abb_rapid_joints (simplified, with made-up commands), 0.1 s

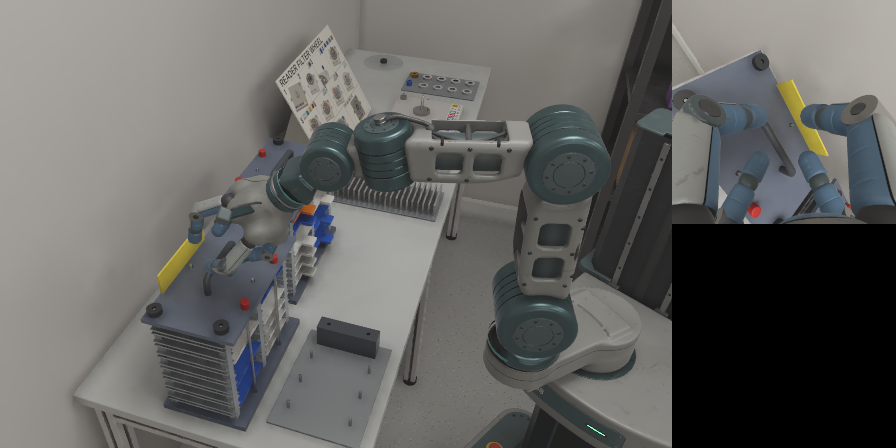R joints 15 33 -4 107 6 33 77, 520 -423 334, 40 -57 -72, -68 -71 18, 50, tips 0 -35 157, 35 0 157, 0 34 158, -35 0 157. Torso joints 577. Base. Camera 874 244 951, -53 -59 -62, -75 67 1
MoveAbsJ [15.0,33.2,-4.2,107.4,5.7,33.0,76.6], v10, fine, tool0;
g_MoveTo 49.9;
Set_thumb [0.0,-34.7,157.2];
Set_index [34.5,0.0,157.4];
Set_middle [0.0,34.3,157.6];
Set_ring [-34.6,0.0,157.4];
Set_torso [577.3];
Set_base [0.0,0.0,0.0];

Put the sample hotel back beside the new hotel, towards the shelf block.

MoveAbsJ [24.2,28.8,4.0,89.5,-3.4,54.2,65.4], v800, fine, tool0;
Set_index [34.2,0.0,157.5];
Set_middle [0.0,34.3,157.5];
Set_ring [-34.6,0.0,157.8];
Set_base [0.1,0.0,0.0];
